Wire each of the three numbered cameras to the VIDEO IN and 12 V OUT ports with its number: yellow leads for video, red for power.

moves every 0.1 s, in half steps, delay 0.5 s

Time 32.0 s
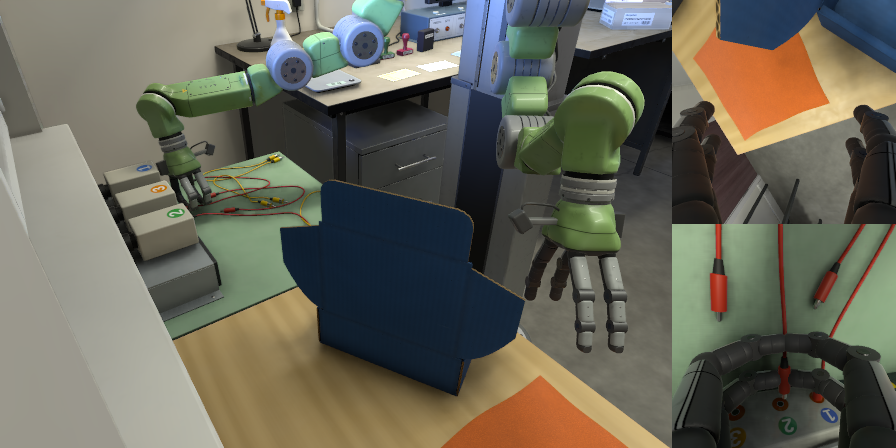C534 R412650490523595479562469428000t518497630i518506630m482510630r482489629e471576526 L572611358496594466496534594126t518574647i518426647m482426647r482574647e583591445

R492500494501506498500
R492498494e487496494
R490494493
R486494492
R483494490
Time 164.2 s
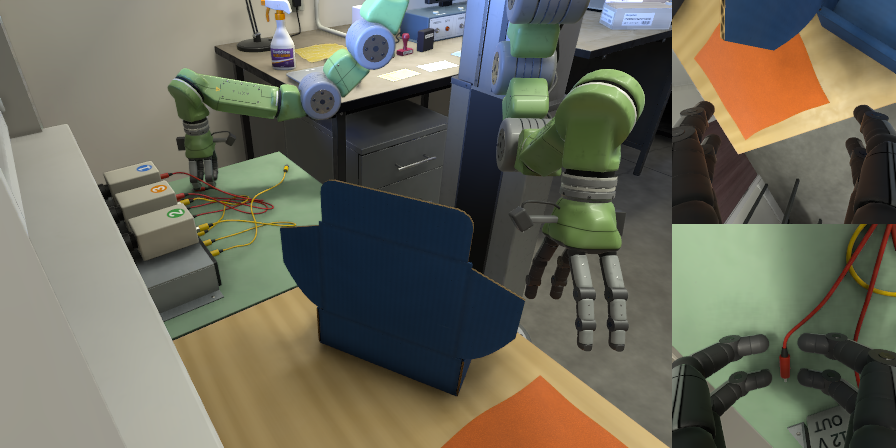C534 R412650519500600500512500401023t518480631i518519630m482520631r482481631e486597535 L572610358496594466496534594126t518574647i518426647m482426647r482574647e583592444

R502518501t500504498i500494498m500494498r500506498
R502514501t500508496i500488494m500488494r500512494
R502510501t500500501i500502501m500502501r500498501
hold
R502502501i500509505m500507504r500493504
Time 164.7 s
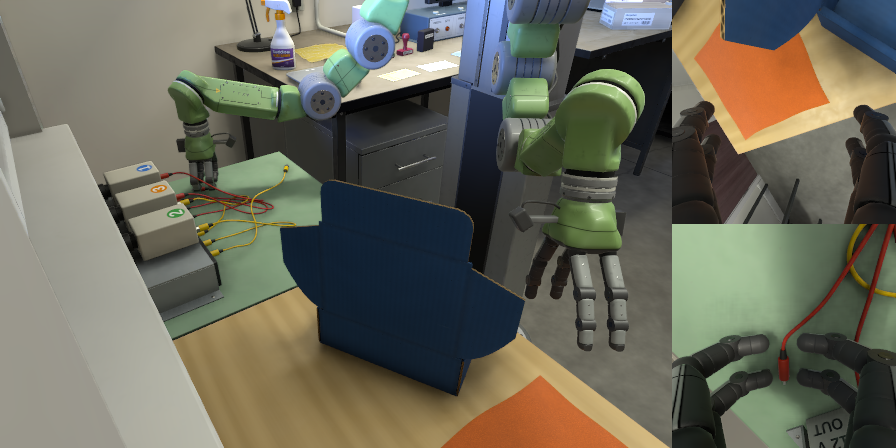C534 R411652519500600500512500401017t518483630i518516629m482516629r482484629e486598535 L572610358496594466496534594126t518574647i518426647m482426647r482574647e583592444

Ri500504502m500503502r500497502
Ri500501500m500501500r500499500
hold
Rt500504500i500497500m500497500r500503500
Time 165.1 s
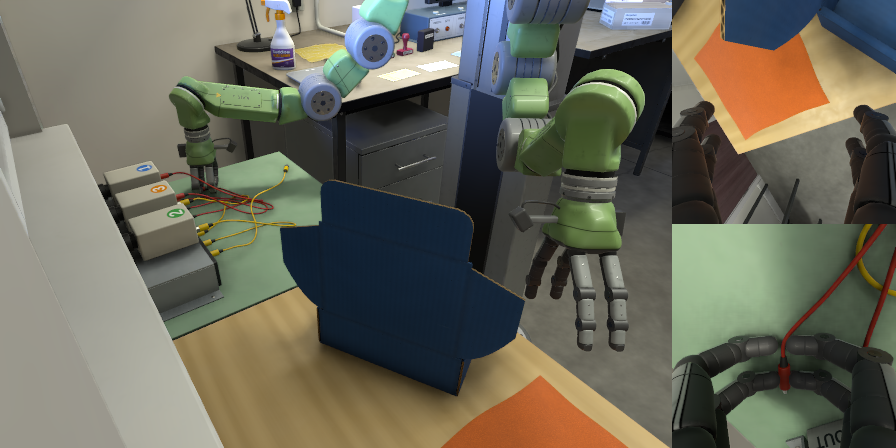C534 R411655518500600500513500401009t518486629i518512628m482513629r482487629e487598535 L572610358496594466496534594126t518574647i518426647m482426647r482574647e583592444

R502500501t500505500i500495500m500495500r500505500
R502502501r500505500
Rt500503500i500495500m500495500r500505500
Rt500503500i500495500m500495500r500505500
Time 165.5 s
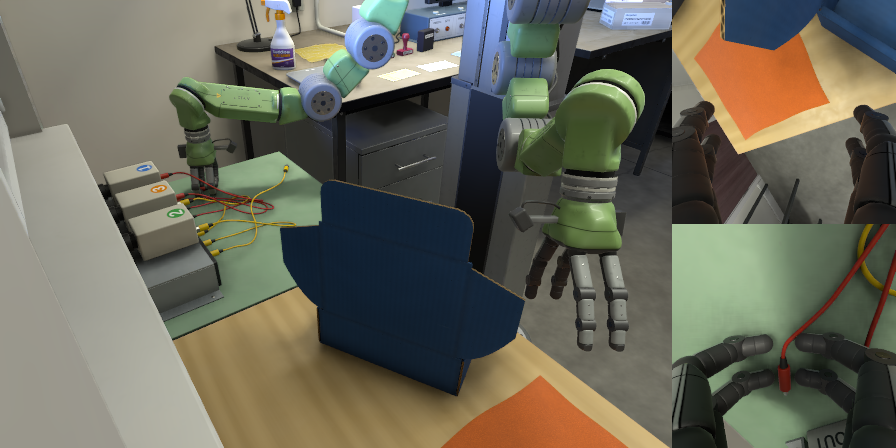C534 R411655518500600500513500401018t518483631i518517630m482517631r482483631e487598535 L572610358496594466496534594126t518574647i518426647m482426647r482574647e583592444

Ri500495500m500500499r500500499
Rt500503500i500495500m500501500r500499500
Rt500504500i500495500
Ri500495500
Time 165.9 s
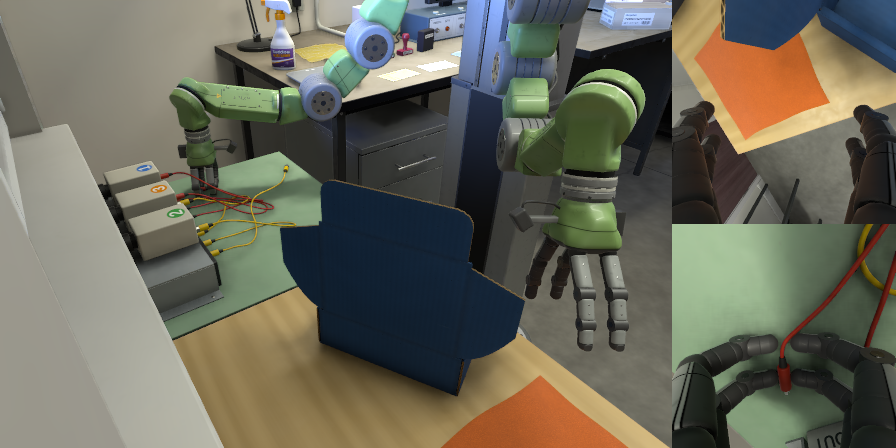C534 R411655518499600500513500401008t518488630i518513630m482513631r482487631e487598535 L572610358496594466496534594126t518574647i518426647m482426647r482574647e583592444

Rt500504500i500495500
R501504503t500504500i500494500
Rt500503497i500494496m500494497r500506497
Rt500510492i500483488m500482490r500517490
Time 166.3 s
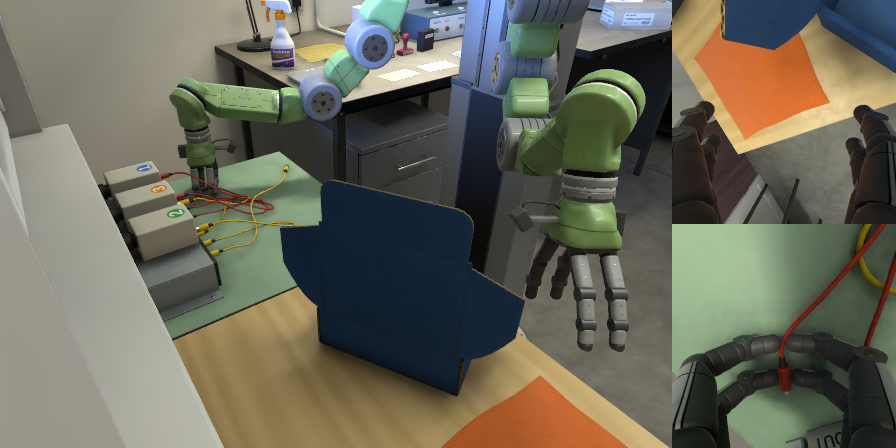C534 R411655518500600500513500401001t518491631i518508631m482513631r482487631e487598535 L572610358496594466496534594126t518574647i518426647m482426647r482574647e583592444

R501500503t500517486i500474478m500474481r500526481
R502492501t500519485i500473476m500473478r500527478
R507480499497498501500i500474478m500473479r500527479
R512468497496496500500t501517487
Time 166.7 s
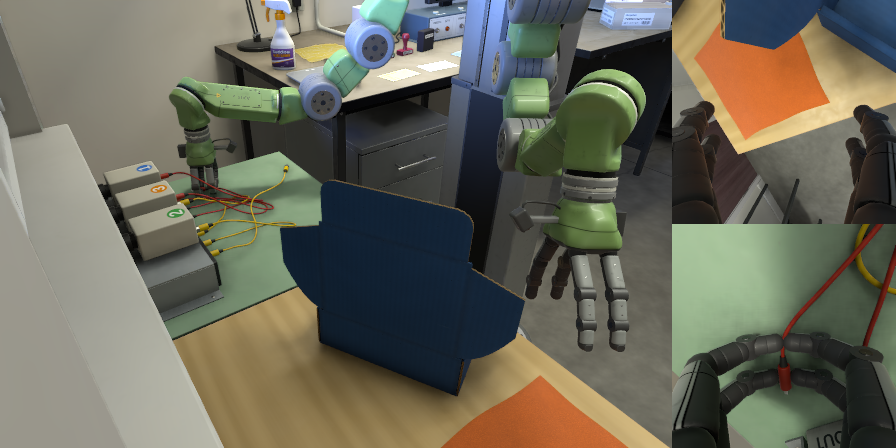C534 R411655518500600500513500401000t518493631i518507632m482513631r482488631e486598535 L572610358496594466496534594126t518574647i518426647m482426647r482574647e583592444

R518452495493492506500m500473480
R520440494489490510500
R523434493486490520500
R524432491484490526500
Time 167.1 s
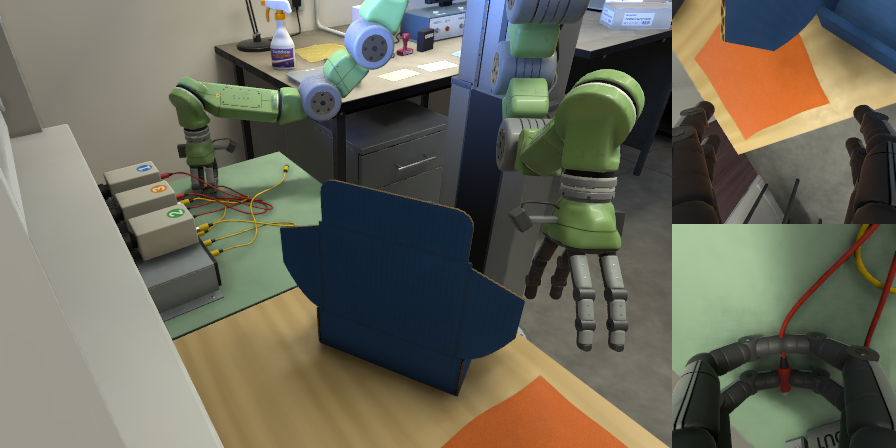C534 R412653518500600499513499401000t518495629i518504629m482510629r482490629e487598535 L572610358496594466497534594126t518574647i518426647m482426647r482574647e583592444

R527430488482490529500
R530430483480486528500
R539440458480482520500
R547450429479478508500
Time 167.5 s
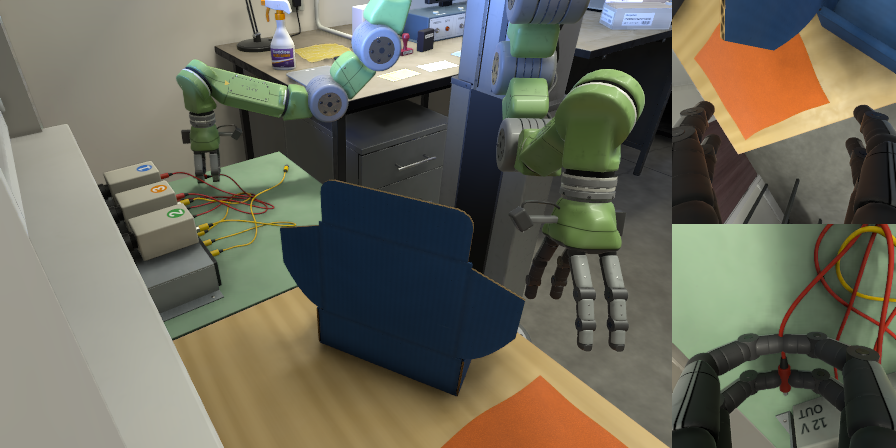C534 R415642516491599492520494402000t519495629i518504629m482510629r482490629e493601537 L572610358496594466496534594126t518574647i518426647m482426647r482574647e583592444

R552466409482474492500
R554478400485472480500
R555490393490474469500
R554498391493476462500
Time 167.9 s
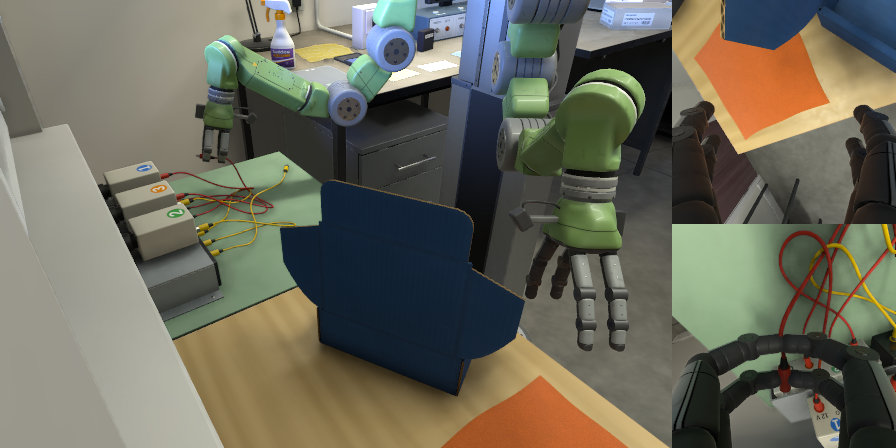C534 R421628511474594477531486406000t519495629i518504629m482510629r482490629e504604539 L572610358496594466496534594126t518574647i518426647m482426647r482574647e583592444

R549508388498478460500
R540514387502480461500
R529524388502484470500
R512532391500488480500
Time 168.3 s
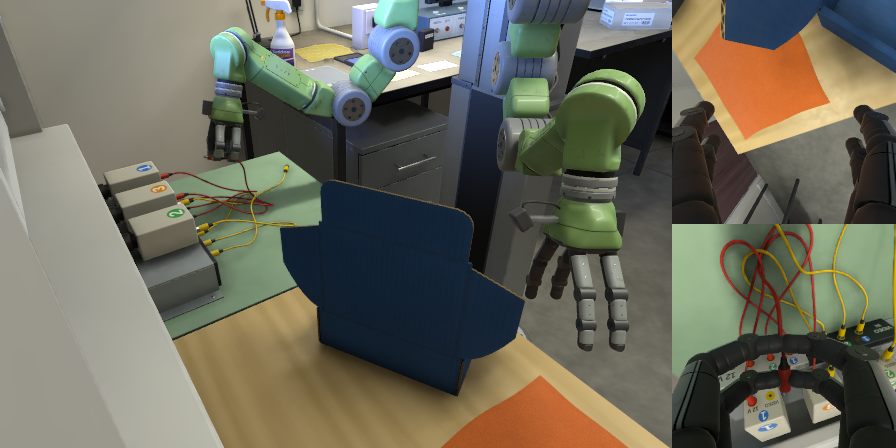C534 R433622490490593464545472415000t519495629i518504629m482510629r482490629e502602535 L572610358496594466496534594126t518574647i518426647m482426647r482574647e583592444

R489532414
R469526438499500497500
R465518462
R472510479
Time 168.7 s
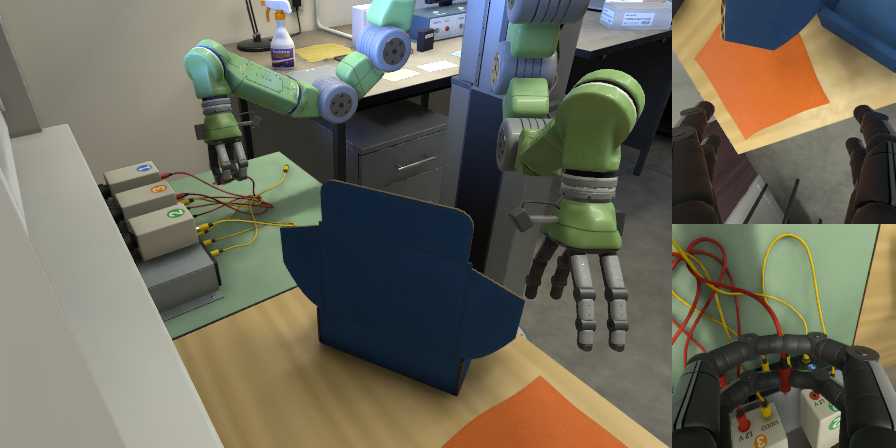C534 R441626466519592465548460422000t519495629i518504629m482510629r482490629e492595523 L572610358496594466496534594126t518574647i518426647m482426647r482574647e583592444

R484504493
hold
hold
hold
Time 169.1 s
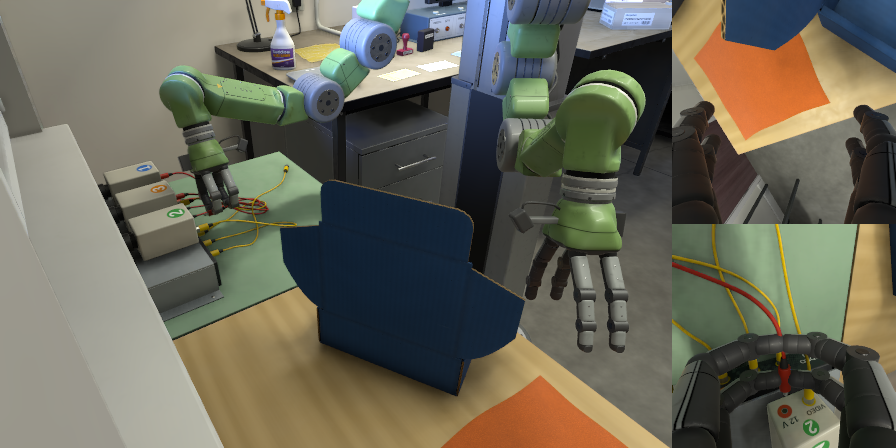C534 R437631451524591466548458423000t519495629i518504629m482510629r482490629e485590514 L572611358496594466496534594126t518574647i518426647m482426647r482574647e583592444

hold
R495498498501500498500
R489496495502502496500
R487498494
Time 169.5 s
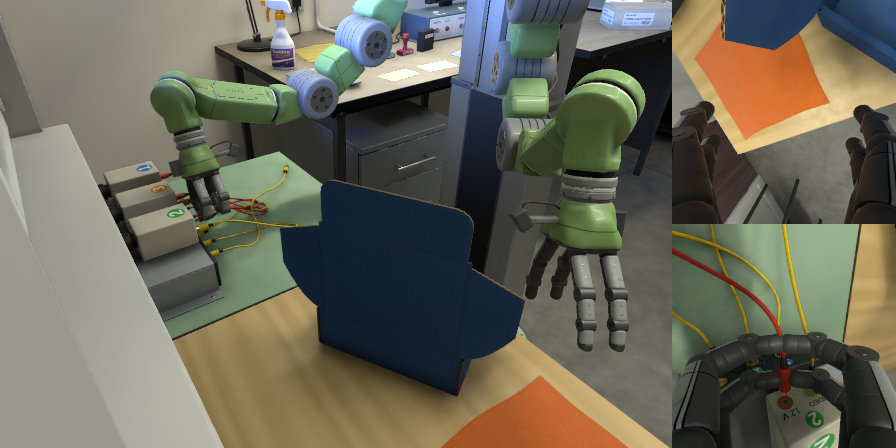C534 R435632450524591465548458423000t519495629i518504629m482510629r482490629e483589513 L572610358496594466496534594126t518574647i518426647m482426647r482574647e583592444

R489500495
R492500494
R490498493
R486498492
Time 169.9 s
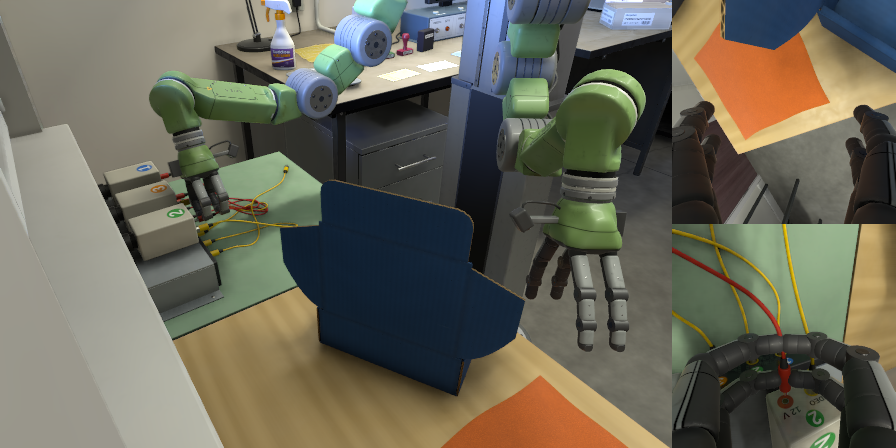C534 R433632449525591466547458423000t519495629i518504629m482510629r482490629e482587512 L572610358496594466496534594126t518574647i518426647m482426647r482574647e583592444

R483498490
R481498489
R481498489r500527480
hold
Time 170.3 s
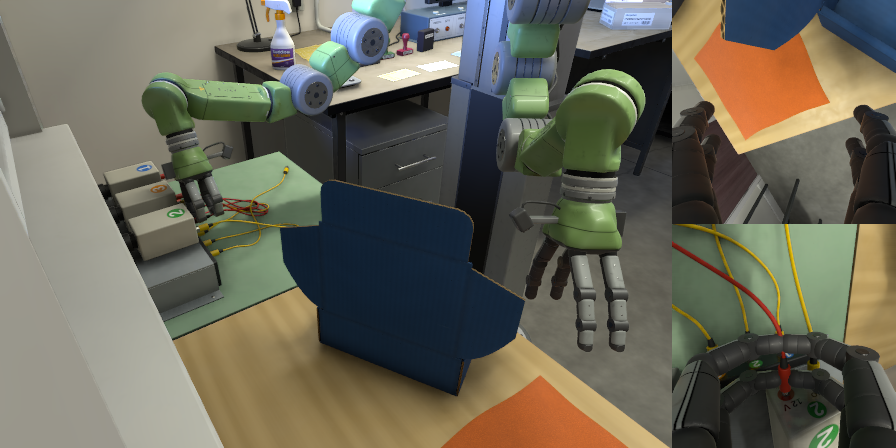C534 R432632448525591466547458422000t519495629i518504629m482510629r482490629e480585511 L572610358496594466496534594126t518574647i518426647m482426647r482574647e583592444

hold
R489498495
R494498499
R499498502
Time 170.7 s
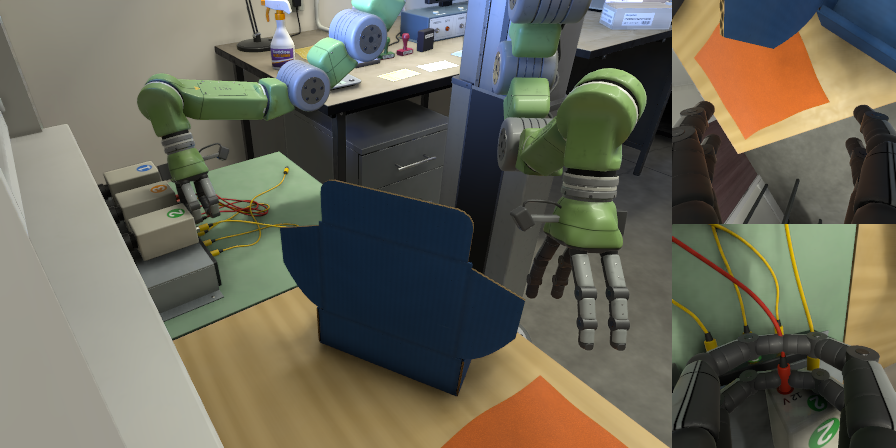C534 R430632447525590466546457422000t519495629i518504629m482510629r482490629e478583510 L573610358496594466496534594126t518574647i518426647m482426647r482574647e583592444

R505498504
hold
hold
hold
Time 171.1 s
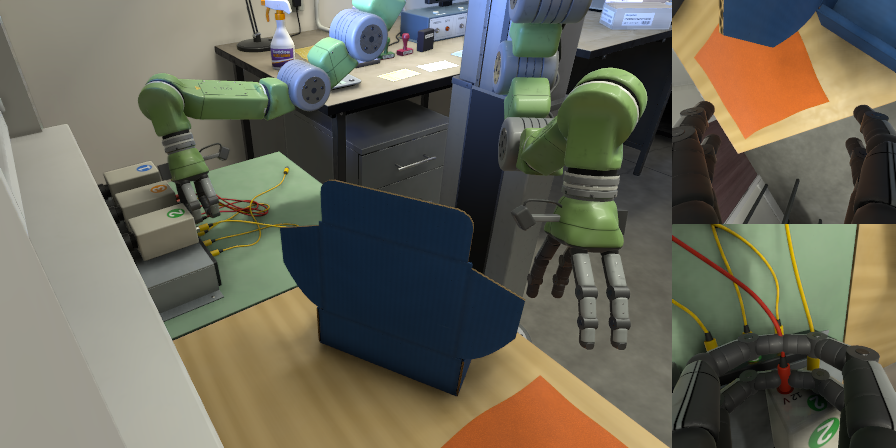C534 R430632447525591465547458422000t519495629i518504629m482510629r482490629e479584510 L573610358496594466496534594126t518574647i518426647m482426647r482574647e583592444

hold
hold
hold
R503498503
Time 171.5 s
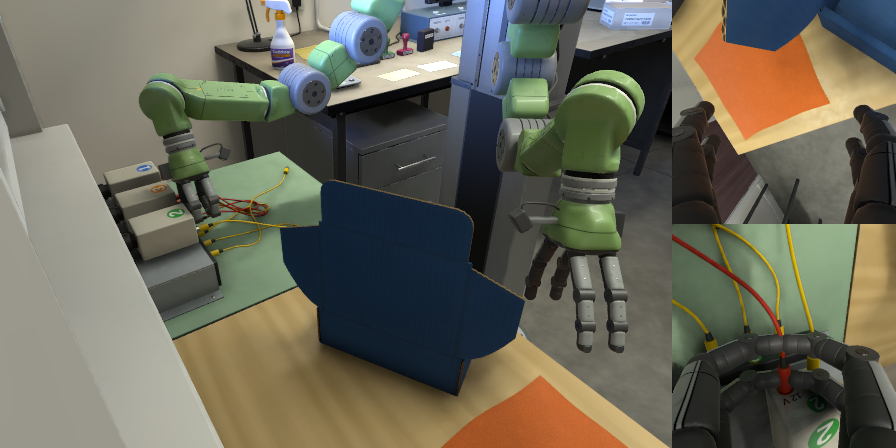C534 R430632447525591466547458422000t519495629i518504629m482510629r482490629e479585511 L572611357496594466496534594126t518574647i518426647m482426647r482574647e583592444

R505498504
hold
hold
R501498503
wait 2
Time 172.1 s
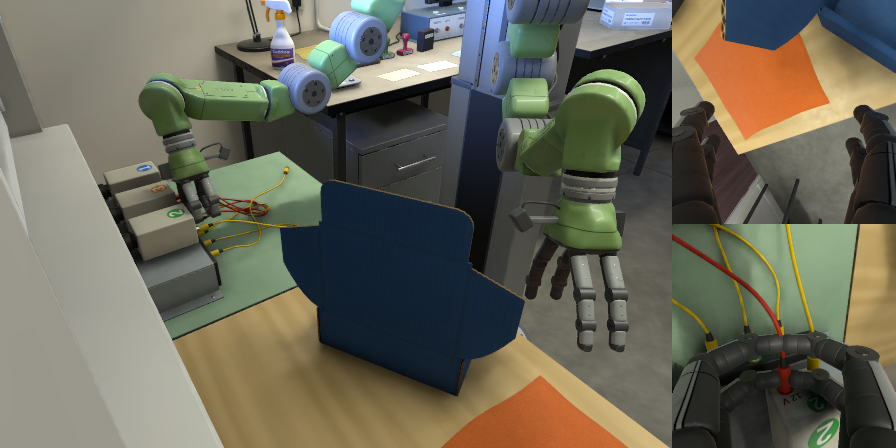C534 R430632447525591466547458422000t519495629i518504629m482510629r482490629e479585511 L572610358496594466496534594126t518574647i518426647m482426647r482574647e583592444

hold
hold
hold
hold
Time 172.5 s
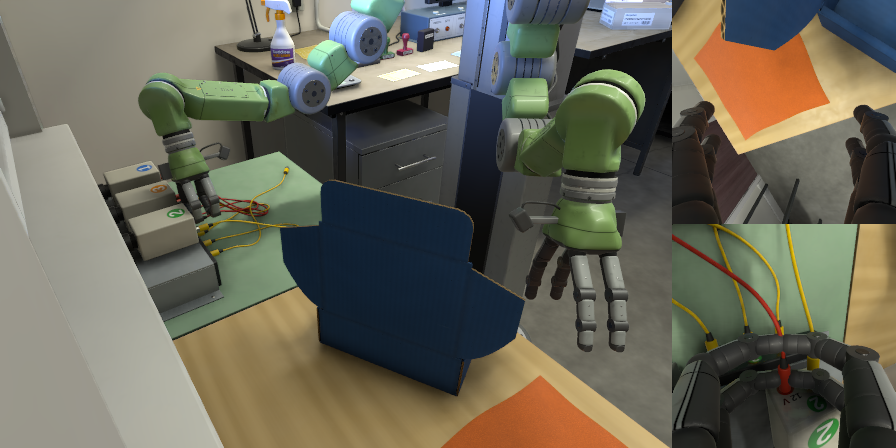C534 R430632447525591466547458422000t519495629i518504629m482510629r482490629e479584511 L572610358496594466496534594126t518574647i518426647m482426647r482574647e583592444

hold
Ri500475479m500474480r500526480
Rt499509492i500484487m500482487r500518487
Rt500495498i500502497m500497497r500502497
Rt500487502i500514501m500508501r500492501
Rt500486503i500517503m500510502r500490502
Rt500489502i500515503m500510502r500490502
Rt500496500i500506501m500505501r500495501
Rt500500499i500501500m500501500r500499500
R501496503m500499500r500501500
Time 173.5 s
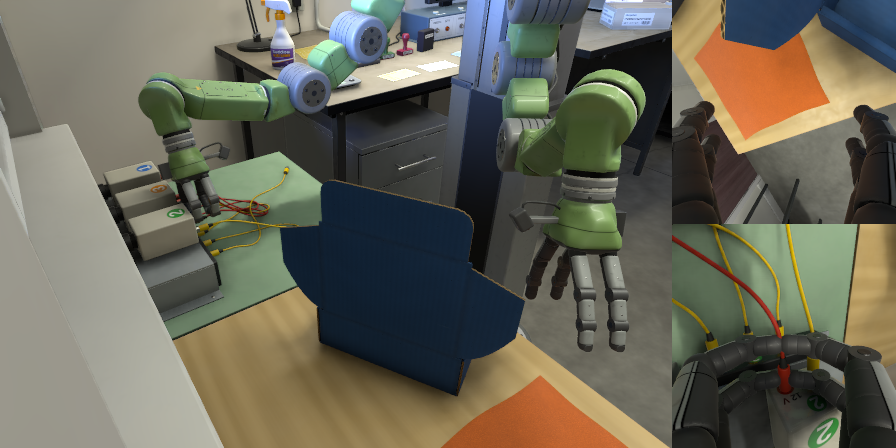C534 R430632447525591466547458422003t519489629i518508628m482512629r482488629e479584511 L572610358496594466496534594126t518574647i518426647m482426647r482574647e583592444

R500486509t500501500i500499500
R507472519501500503500i500499500
R525462533506502511500
R543462550507512519500
R551478576503540521500
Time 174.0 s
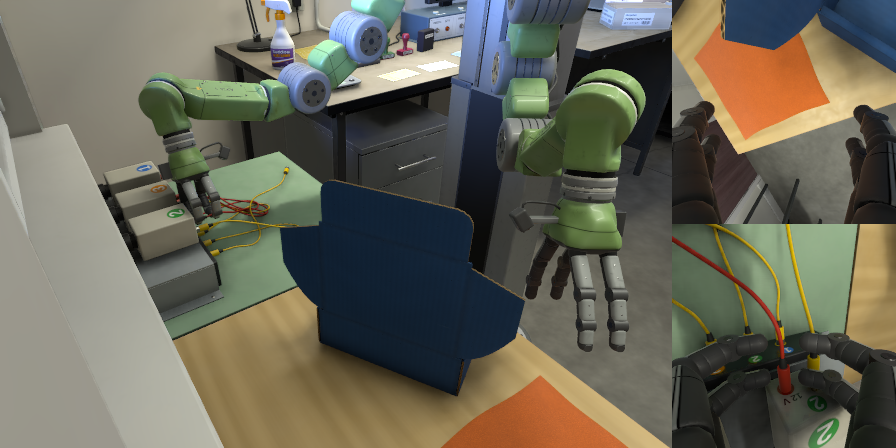C534 R430632448525591466547458422025t519480630i518521631m482521631r482479631e479584511 L572610358496594466496534594126t518574647i518426647m482426647r482574647e583592444

R550496597500566520500
R546508611497582512500
R541516613496588505500
R538522614499592497500
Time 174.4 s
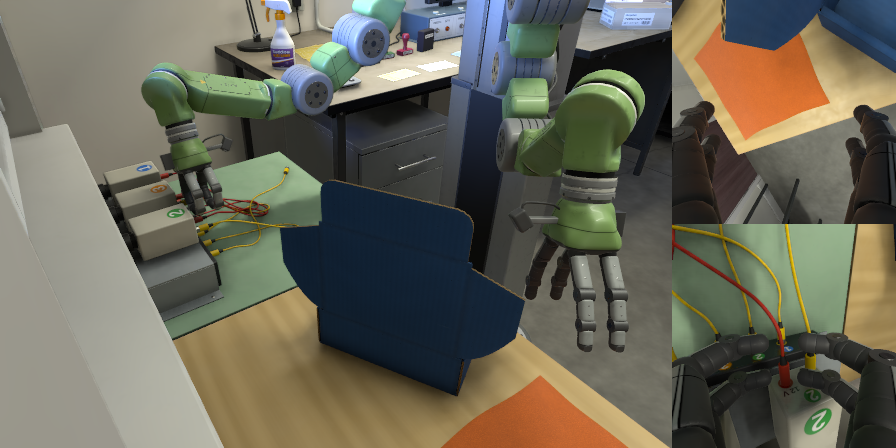C534 R433626452519593468548462421023t519480630i518520631m482520631r482480631e486590515 L572611358496594466496534594126t518574647i518426647m482426647r482574647e583592444

R537524611503590493500
R534528614507590485500
R533534616506590481500
R530538617508590477500
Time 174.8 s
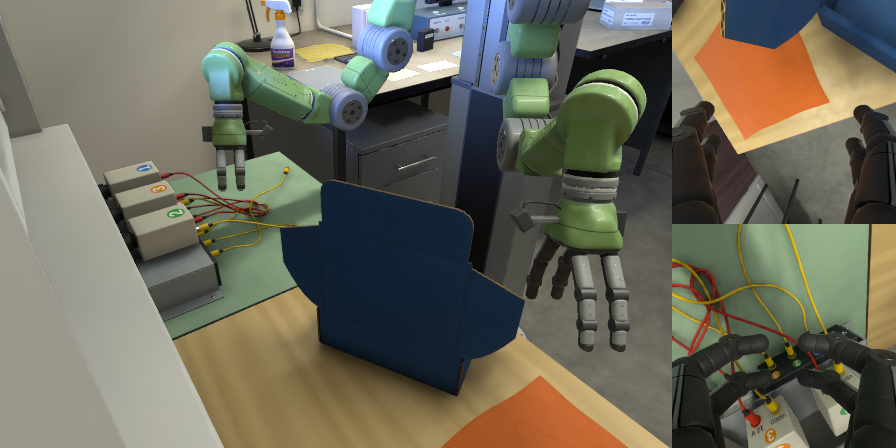C534 R443625472491593465509465407023t519480630i518520631m482520631r482480631e509606531 L572610358496594466496534594126t518574647i518426647m482426647r482574647e583592444

R530542619511590472500
R526542617511590470500
R525544615511588470500
R524546607508580473500
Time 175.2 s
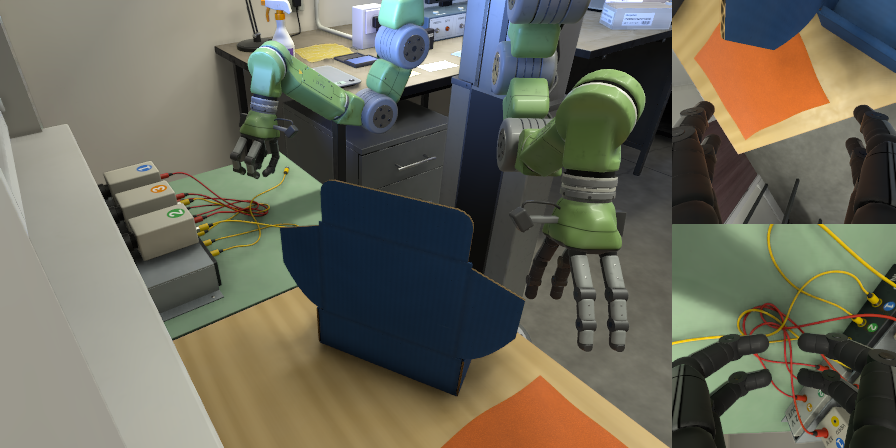C534 R450631496478595477449469420023t519480630i518520631m482520631r482480631e525610541 L572610358496594466496534594126t518574647i518426647m482426647r482574647e583592444

R520546591505568478500
R514544557503542488500e514494502 Le500502500
R506536525502516496500
R503520508503504499500
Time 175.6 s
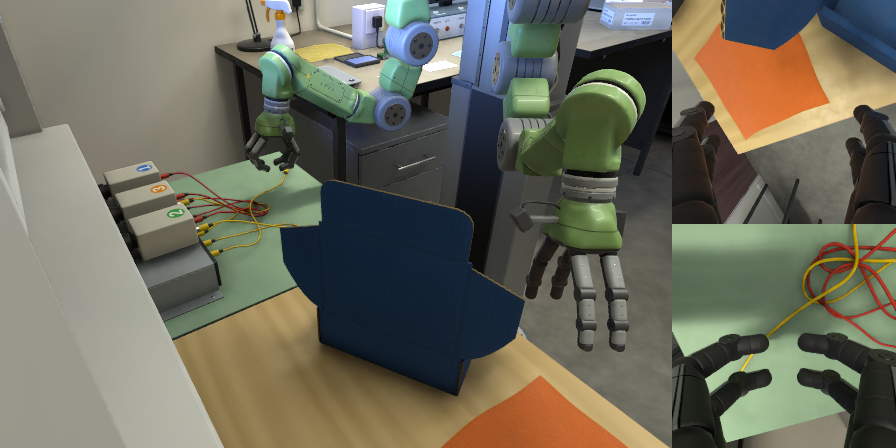C534 R457639520488599494406487467023t519480630i518520631m482520631r482480631e531610544 L572610358496594466496534594126t518574647i518426647m482426647r482574647e583592444

hold
hold
R500506500t500503500i500497500m500497500r500503500e498514499 Le500508496
R497514501t500504498i500493497m500494497r500507497
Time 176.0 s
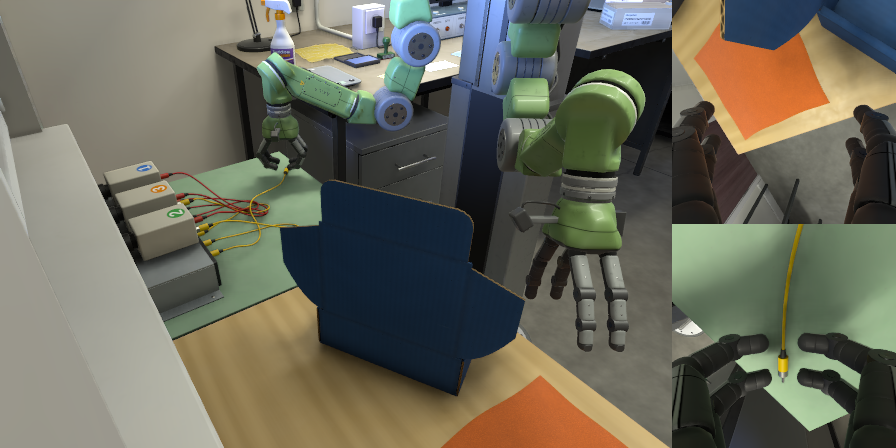C534 R460648535500600499400500506023t519480630i518520631m482520631r482480631e534609545 L572610358496594466496534594126t518574647i518426647m482426647r482574647e583592444

R499520502t500501500i500498500m500498500r500502500
R499518502t500503499i500494498m500494498r500506498
R499514502t500508496i500488494m500488494r500512494
R502508501t500500501i500502501m500502501r500498501
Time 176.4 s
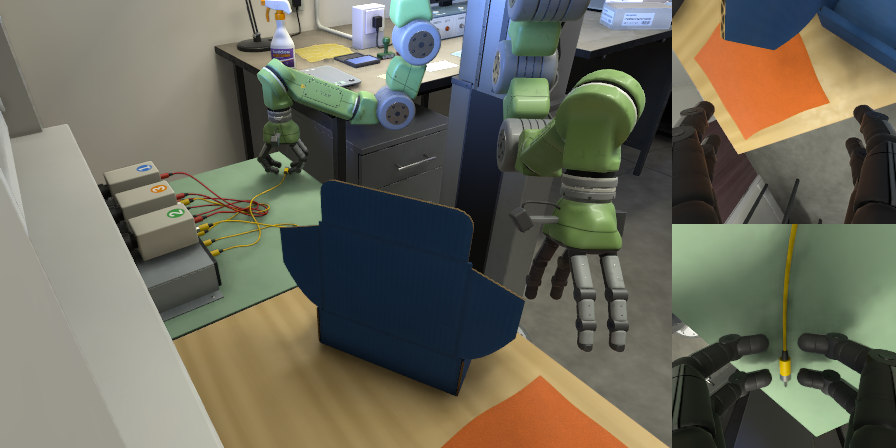C534 R461650536500600500400500507023t519480630i518520631m482520631r482480631e533610545 L572610358496594466496534594126t518574647i518426647m482426647r482574647e583592444

R502504501
Rm500506503r500493503
Rr500497502
Rm500501500r500499500
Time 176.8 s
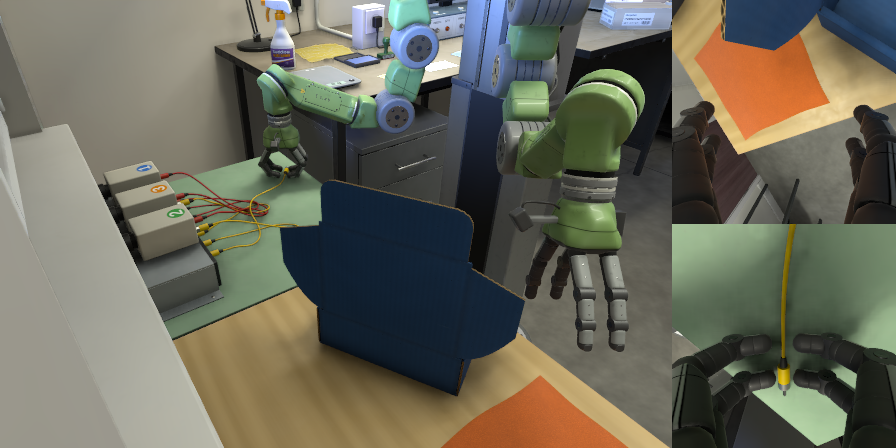C534 R460654536500600500400500507013t519484629i518513629m482514629r482486629e533612545 L572610358496594466496534594126t518574647i518426647m482426647r482574647e583593443

hold
hold
hold
hold
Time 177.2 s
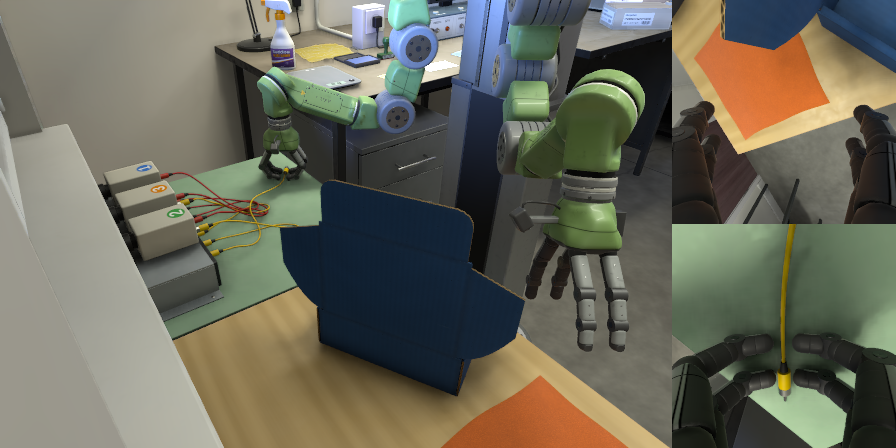C534 R460655536500600500400500507016t519484630i518516630m482517630r482483630e534612545 L572610358496594466496534594126t518574647i518426647m482426647r482574647e583593443

R501502503t500503500i500497500m500498500r500502500
R501504503t500505500i500495500m500495500r500505500
hold
Rt500503500i500495500m500495500r500505500
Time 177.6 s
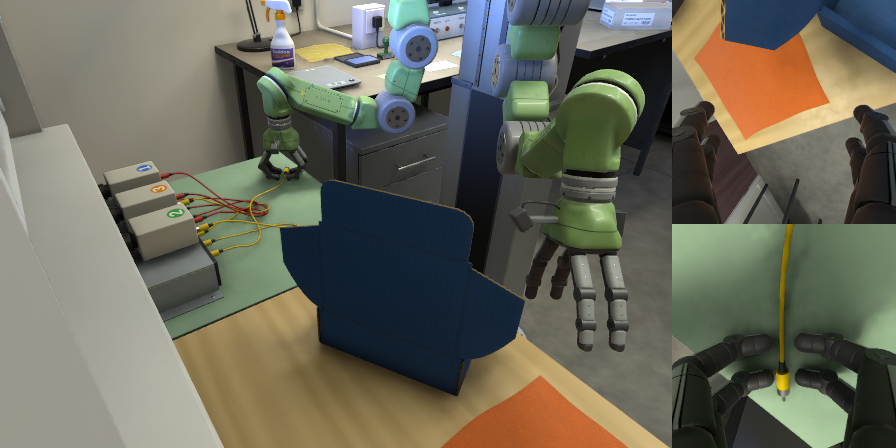C534 R460655536500600500400500507017t519483630i518517630m482517630r482483630e534612545 L572610358496594466496534594126t518574647i518426647m482426647r482574647e583593443

Rt500503500i500495500m500495500r500504500
Rm500501500r500499500
Rt500503500i500496500m500501500
Rt500503500i500496500
Rt500503501i500496501
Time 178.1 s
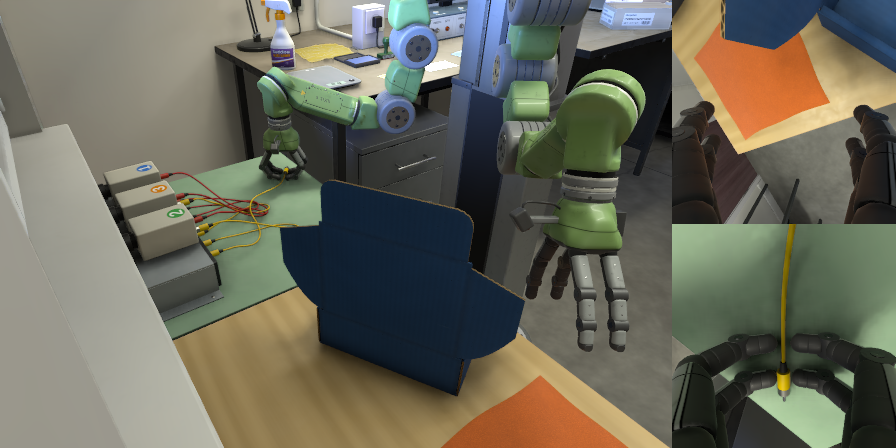C534 R460655536500600500400500507008t519488630i518512630m482513630r482487630e534612545 L572610358496594466496534594126t518574647i518426647m482426647r482574647e583593443

Rt500504500i500495500
Rt500504500i500495500
R502504501t500500499i500498499m500499500
R502500501t500507495i500487492m500488494r500512494
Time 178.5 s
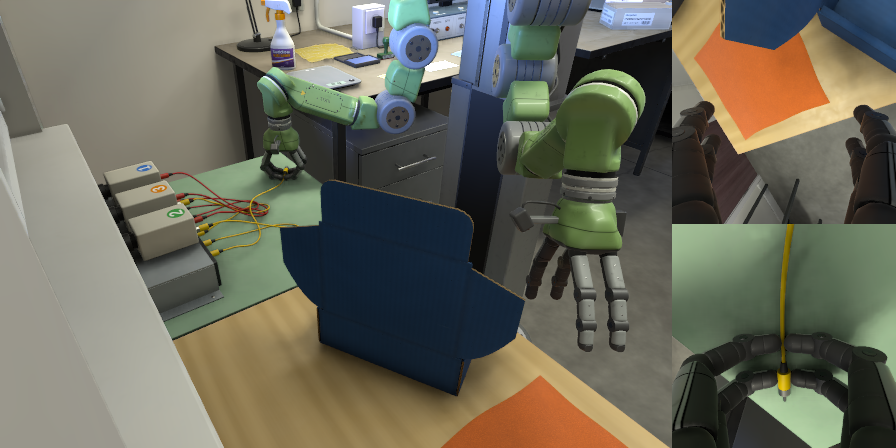C534 R460655536500600500400500507000t519492630i518508630m482513630r482486630e534612545 L572610358496594466496534594126t518574647i518426647m482426647r482574647e583593443

R501496498t500514488i500477482m500478485r500522485
R495490496501490498500t500519484i500472475m500473479r500527479
R489484491499478497500t500519485r500526480
R480474482501462498500i500473477m500475481r500526481
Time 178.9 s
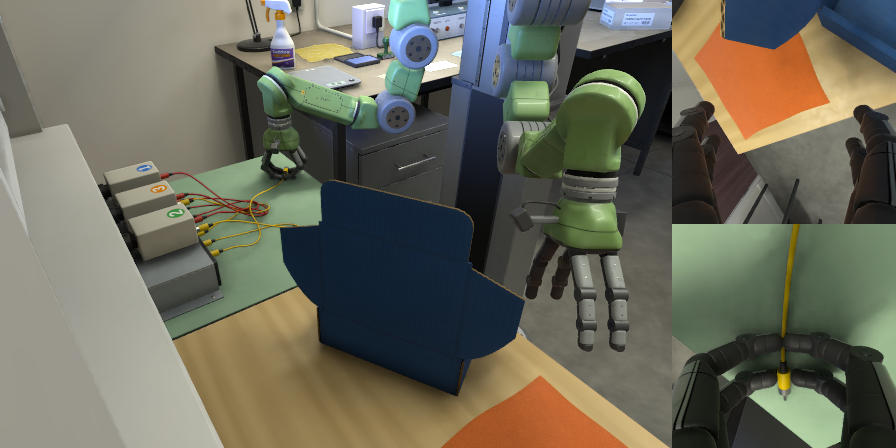C534 R460655536500600500400500507000t519492631i518507631m482513630r482486630e534612545 L572610358496594466496534594126t518574647i518426647m482426647r482574647e583593443

R470464473502446501500r500526482
R466456469502436510500
R464452468503434521500
R467450467506436529500
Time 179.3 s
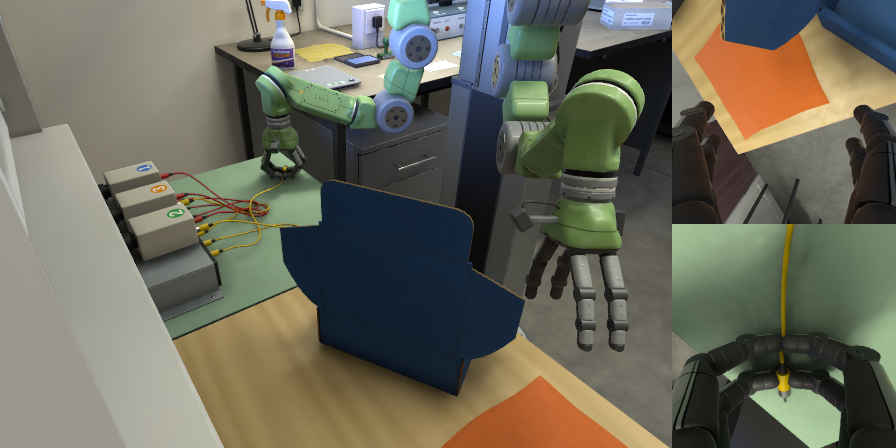C534 R459653535501600500400501500000t519494629i518505629m482510628r482489628e531612545 L572610358496594466496534594126t518574647i518426647m482426647r482574647e583593443

R467448467511436534500m500474481
R467450467517438530500
R467454467521440523500
R465458466528440506500
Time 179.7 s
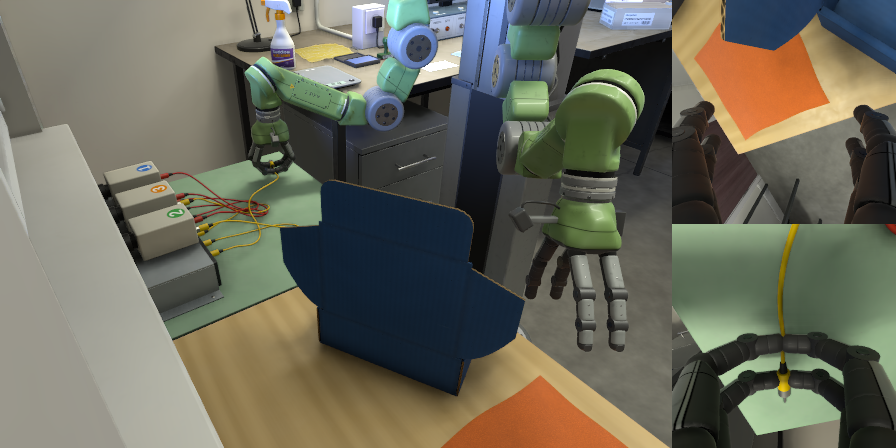C534 R451645528494600502410495458000t519494629i518505629m482510628r482489628e526610543 L572610358496594466496534594126t518574647i518426647m482426647r482574647e583593443

R464464468535440492500
R459472464539438476500
R454480457544434467500
R441490447543428463500r500526481
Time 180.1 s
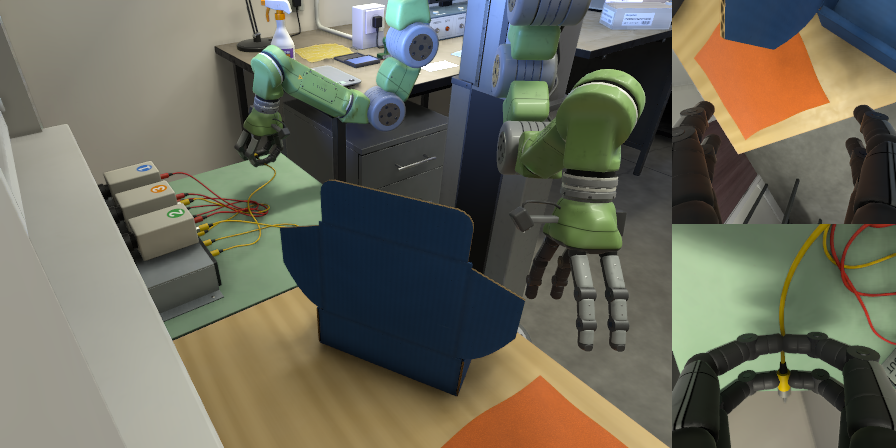C534 R444634521472596505440487421000t519494629i518505629m482510628r482489628e525609542 L572610358496594466496534594126t518574647i518426647m482426647r482574647e583593443

R431504440540422465500
R423510437533420475500
R423510438525424487500
R432512447515446496500
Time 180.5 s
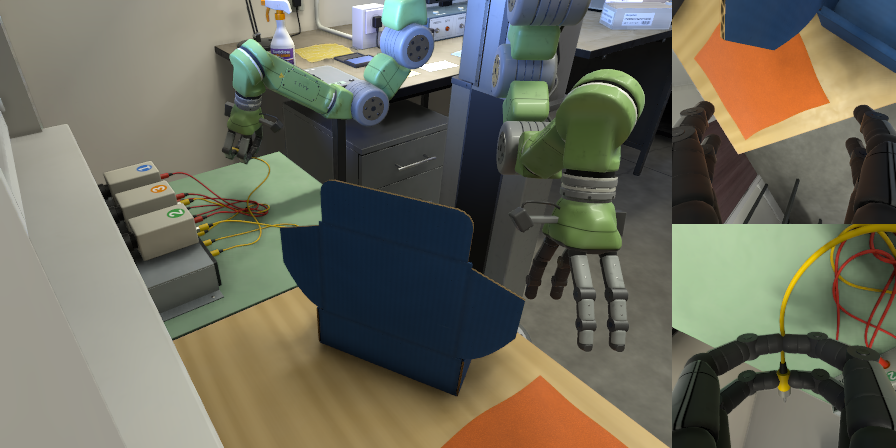C534 R435628514481596521482518403000t519494630i518505629m482510628r482489628e509599533 L572610358496594466496534594126t518574647i518426647m482426647r482574647e583593443

R444514459504470500500
R460514473499488502500
R471512482
R485508493
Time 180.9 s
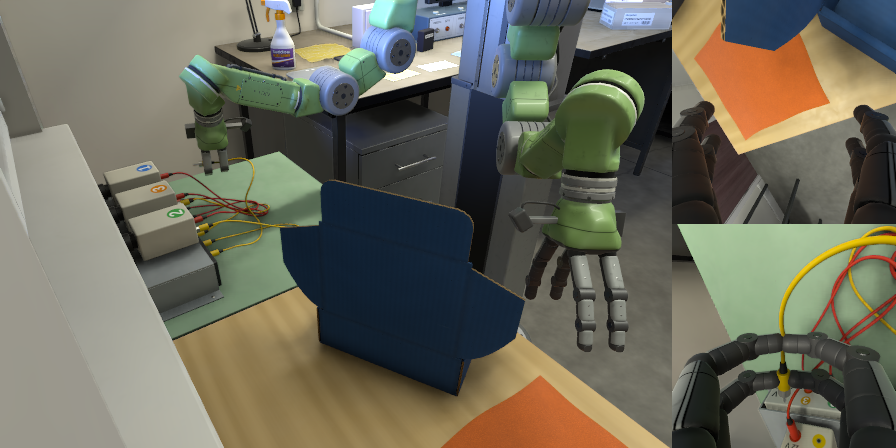C534 R419629501483592536539540417000t519494630i518505629m482510628r482489628e492589519 L572611358496594466497534594126t518574647i518426647m482426647r482574647e583593443

hold
R501500503
hold
R501500503499500502500
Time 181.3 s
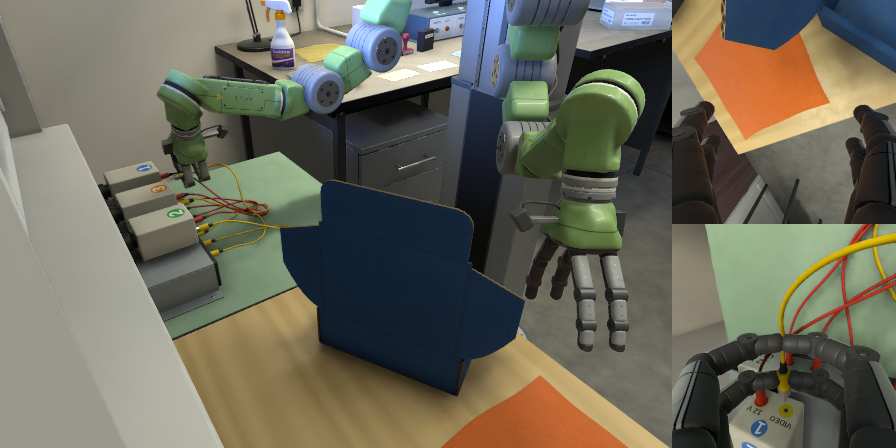C534 R409632494479591537550542425000t519494630i518505629m482510628r482489628e486586514 L572610358496594466496534594126t518574647i518426647m482426647r482574647e583593444

hold
R497500497501504498500
R493498492502506495500
R490496493503506497500
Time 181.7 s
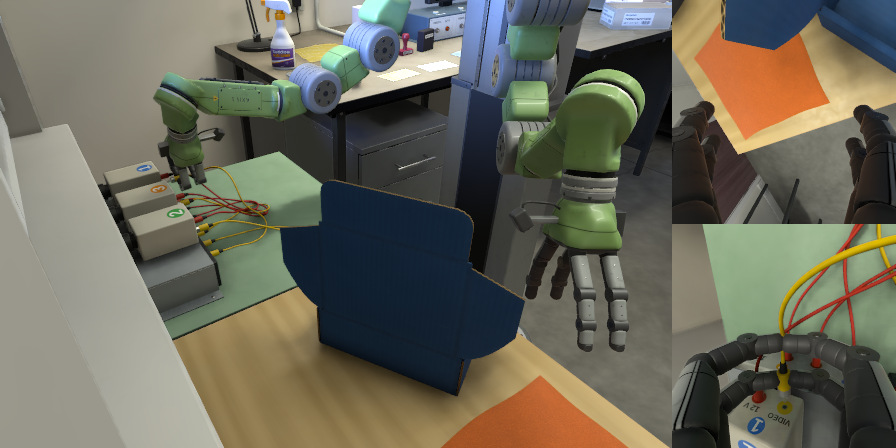C534 R408632494479591536550542424000t519494630i518505629m482510628r482489628e485586514 L572610358496594466496534594126t518574647i518426647m482426647r482574647e583593443

R491498496
R491500496500500500500
R488500492
R484498491
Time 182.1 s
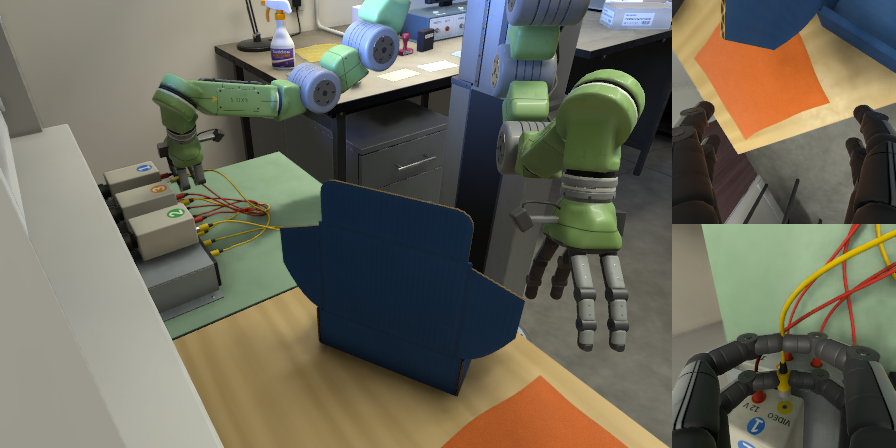C534 R407632493481591537549542424000t519494630i518505629m482510628r482489628e483584512 L572610358496594466496534594126t518574647i518426647m482426647r482574647e583593443

R483498490
R481498489
R479498488
hold
